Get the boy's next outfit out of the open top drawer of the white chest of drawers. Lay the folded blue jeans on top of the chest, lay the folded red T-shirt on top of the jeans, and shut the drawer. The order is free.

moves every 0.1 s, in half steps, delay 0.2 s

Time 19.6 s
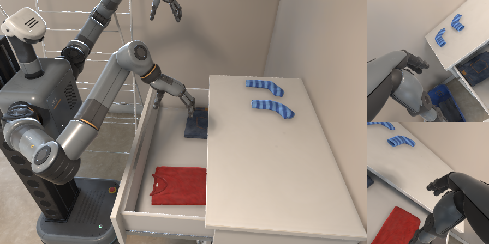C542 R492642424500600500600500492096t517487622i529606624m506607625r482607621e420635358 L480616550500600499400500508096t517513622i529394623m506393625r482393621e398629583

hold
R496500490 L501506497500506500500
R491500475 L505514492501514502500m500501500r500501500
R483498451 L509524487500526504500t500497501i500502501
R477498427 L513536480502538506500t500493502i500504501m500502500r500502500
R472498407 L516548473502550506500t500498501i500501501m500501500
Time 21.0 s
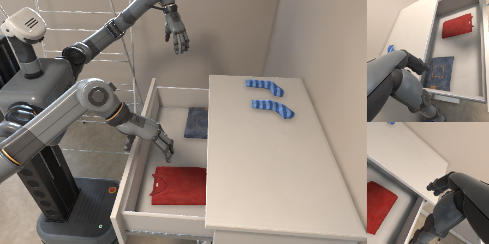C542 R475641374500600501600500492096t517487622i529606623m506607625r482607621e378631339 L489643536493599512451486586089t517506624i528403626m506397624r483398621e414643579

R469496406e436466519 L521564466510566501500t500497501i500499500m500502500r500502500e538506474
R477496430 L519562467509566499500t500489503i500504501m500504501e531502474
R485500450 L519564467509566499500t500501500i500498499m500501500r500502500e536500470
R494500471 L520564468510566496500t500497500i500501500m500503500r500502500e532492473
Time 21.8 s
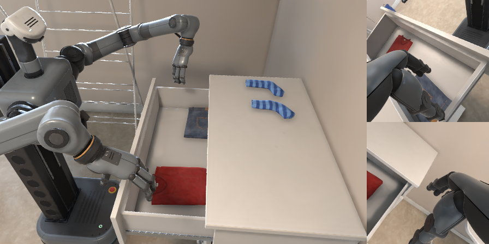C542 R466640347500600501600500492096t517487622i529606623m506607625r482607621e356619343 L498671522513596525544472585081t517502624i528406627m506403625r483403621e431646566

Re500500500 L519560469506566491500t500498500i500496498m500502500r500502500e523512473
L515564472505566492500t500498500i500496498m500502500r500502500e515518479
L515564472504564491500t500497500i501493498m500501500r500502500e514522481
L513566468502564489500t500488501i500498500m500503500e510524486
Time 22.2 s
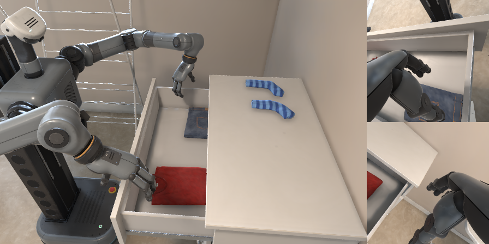C542 R466641347500600501600500492096t517487622i529606623m506607625r482607621e356619343 L503685515529594519578465553079t517501624i528406627m506405625r483405621e436647560

L510574468504564488500t500499500i500496498m500501500
L506578468501556487500m500501500
L503576467500544488500i500499498
L502564473501532490500i500502499
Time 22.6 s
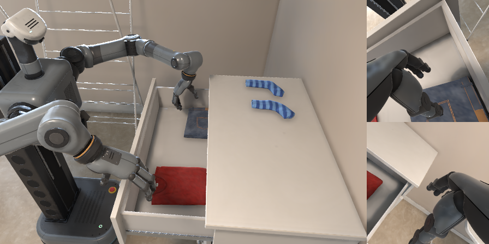C542 R466640347500600501600500492096t517487622i529606623m506607625r482607621e356620343 L506700508542591504590458511074t517496624i528404626m506407625r483406621e439653556

L499544479499522491500i500504500
L498526489500512496500t500493500i500503501m500502500
L498508497499504498500t500501500i500502500m500500499
Lm500499500
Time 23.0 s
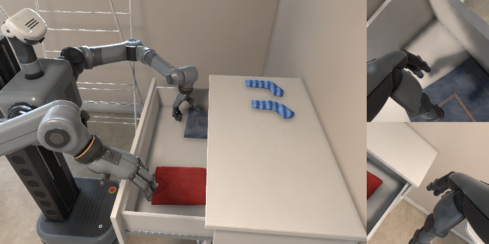C542 R466640347500600501600500492096t517487622i529606623m506607625r482607621e356620343 L506713502548588494587452491076t517499624i528406625m506407625r483406621e439659556

Lm500499500
L501500502
L501502502
L501506502
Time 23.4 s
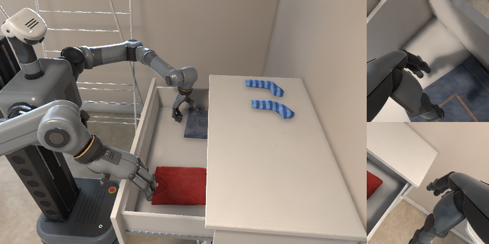C542 R466640347500600501600500492096t517487622i529606623m506607625r482607621e356620343 L506713502548587494587451490076t517499624i528407625m506407624r483406621e439660556

L502508503
L502510503
L500510504500502500500
L499508503
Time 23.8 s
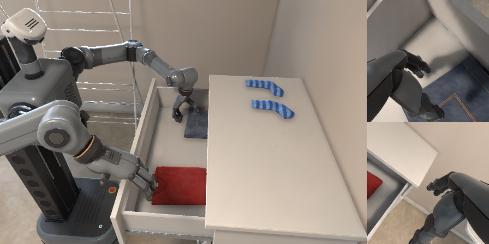C542 R466640347500600501600500492096t517487622i529606623m506607625r482607621e356620343 L507714502548587494587452491076t517500624i528407625m506407624r483406621e439660556

L502508503
L502508503
L502508503
L499508503
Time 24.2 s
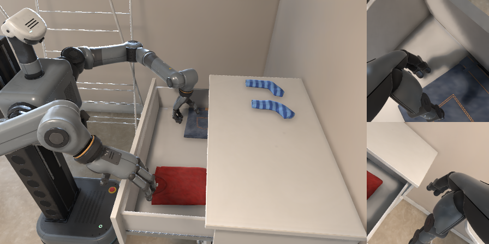C542 R466640347500600501600500492096t517487622i529606623m506607625r482607621e356620343 L507716503548588493587452490076t517500624i528407625m506407624r483406621e438661556

L499510503500502500500
L501510502
L500510500
L499510498
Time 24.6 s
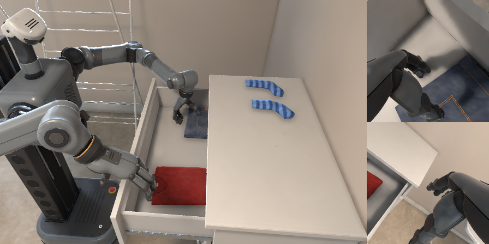C542 R466640347500600501600500492096t517487622i529606623m506607625r482607621e356620343 L507718504548587493587452489076t517500624i528407625m506407624r483406621e438662556

L500510500
L500510500
L500500500
hold
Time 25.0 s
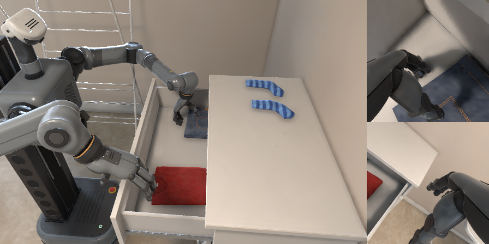C542 R466640347500600501600500492096t517487622i529606623m506607625r482607621e356620343 L507720503548588493587452489076t517500624i528408625m506407624r483406621e438663556

hold
Li500499500
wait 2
L503500501
L515500498
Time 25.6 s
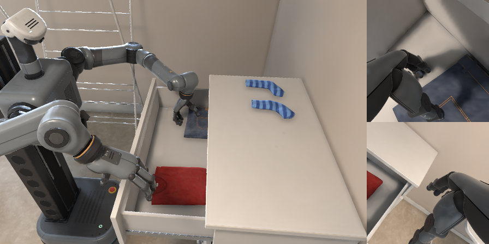C542 R466640347500600501600500492096t517487622i529606623m506607625r482607621e356620343 L507720503548588493587452489076t517500624i528407625m506407624r483406621e438663556

L527500497
L519500497
hold
Li500501500
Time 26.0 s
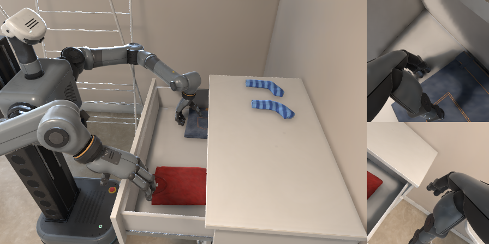C542 R466640347500600501600500492096t517487622i529606623m506607625r482607621e356620343 L511720503548588493587452489077t517500624i528406625m506407624r483406621e440663553

hold
L503500501
L507500500i500501500
L509500499
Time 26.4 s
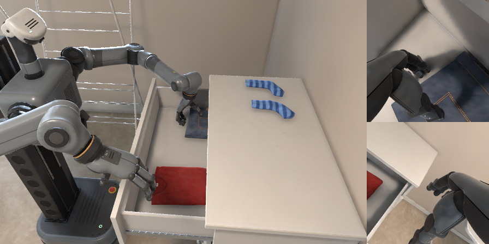C542 R466640347500600501600500492096t517487622i529606623m506607625r482607621e356620343 L511720503548588493587452489077t517500624i528406625m506407624r483406621e440663553

L511500498i500502500
L512500500
L512500500
L511500498
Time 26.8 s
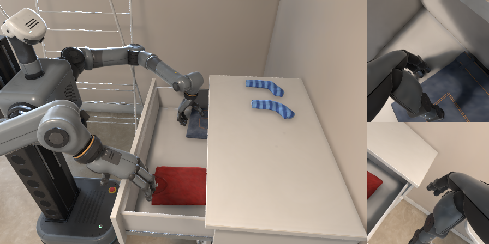C542 R466640347500600501600500492096t517487622i529606623m506607625r482607621e356620343 L513720503548588493587452489076t517500624i528407624m506407624r483406621e441663551

L511500498
L512500500
L512502500i500502501
L498502501
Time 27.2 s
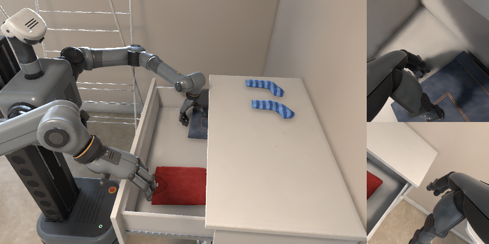C542 R466640347500600501600500492096t517487622i529606623m506607625r482607621e356620343 L515720502548588493587452489077t517500624i528406624m506406624r483406621e442663549

Li500505501
hold
hold
hold
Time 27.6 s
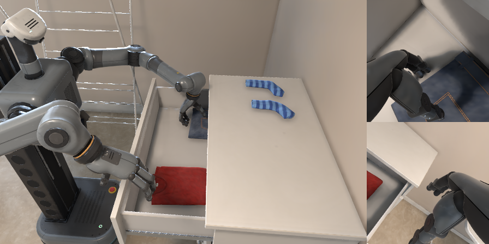C542 R466640347500600501600500492096t517487622i529606623m506607625r482607621e356620343 L515720502548588493587452489077t517500624i528407625m506407624r483406621e442663549

hold
L501496502498500494500i500501500r500503500
L501488502500500488500t500494500i500504500m500502500r501506500
L501482502498500482500
L499478503498500478500m500503500
L501474502496500474500r500501500
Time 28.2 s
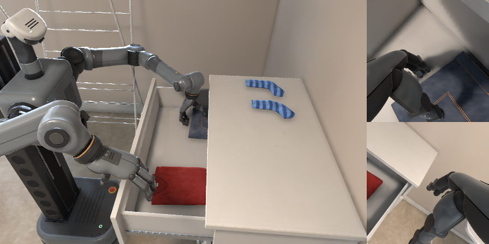C542 R466640347500600501600500492096t517487622i529606623m506607625r482607621e356620343 L515719502551586493585449489076t517499624i528406624m506406624r483409621e441663551

L503476501496498474500r500501500
L506478501497500473500r500501500
L507478500497500473500
L508480502496500472500r500501500
